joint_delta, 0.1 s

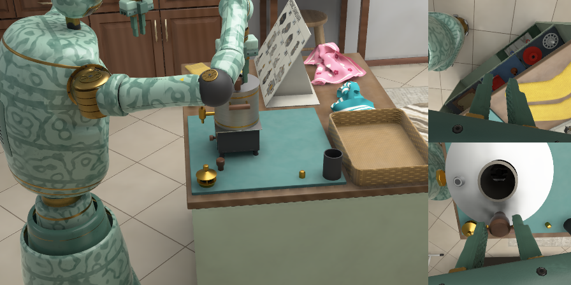R joints 111 42 -73 98 156 -144 -145, 518 -215 271, 0 1 -100, 99 -16 0, 34. L joints 119 73 -80 123 161 -139 35, 402 330 257, -1 0 -100, 95 32 -1, 19. Torso joints 214. Base. Camera -177 -1683 1024, 33 79 -51, 91 -41 -4

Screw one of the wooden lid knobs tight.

R479498529502510472417471 B500500500
